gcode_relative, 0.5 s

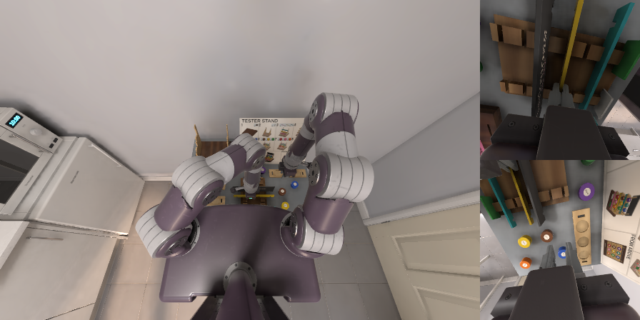R 365 -233 151, 0 1 -100, 100 0 0, 23. L 287 -53 42, -1 0 -100, -100 -1 1, 5. Base. Head 0 60. Camera 10 -2 923, 50 0 -87, 0 -100 0

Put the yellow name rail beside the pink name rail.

T2 G91 G1 X28.3 Y27.7 Z81.1 A0.3 B-0.1 C0.4 S0.0
